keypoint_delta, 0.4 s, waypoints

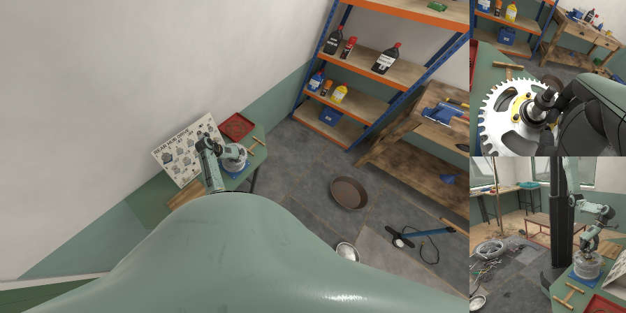R -25 848 521, -1 99 14, 98 -2 17, 5, tips 22 39 129, 24 74 130, 8 52 86, -13 49 77. Base. Head -3 58. Camera 992, 0 85 53, 100 0 0

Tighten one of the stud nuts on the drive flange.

R502502499494500496501499506t500501500i500500500m499501503r500500503 B500500500
